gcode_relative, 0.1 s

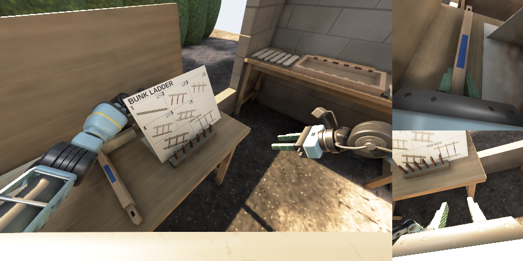R 474 -308 142, 49 50 -71, 71 -70 -1, 46. L 763 225 39, 51 -49 -71, -70 -72 -1, 26. Base. Head 0 48. Camera 183 0 532, 67 0 -74, 0 -100 0

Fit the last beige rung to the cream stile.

T1 G91 G1 X-1.0 Y1.5 Z3.0
T2 G91 G1 X-0.2 Y0.3 Z5.5 A0.0 B0.0 C0.0 S0.3
